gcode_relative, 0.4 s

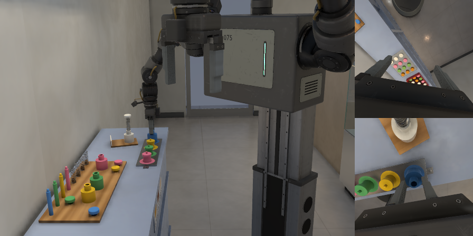R -41 -718 70, 0 0 -100, -69 -73 0, 40. L 576 235 524, 0 0 -100, 0 100 0, 110. Base. Camera 1051 741 657, -63 -73 -28, -75 66 -3

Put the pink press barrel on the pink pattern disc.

T1 G91 G1 X73.9 Y23.1 Z25.9
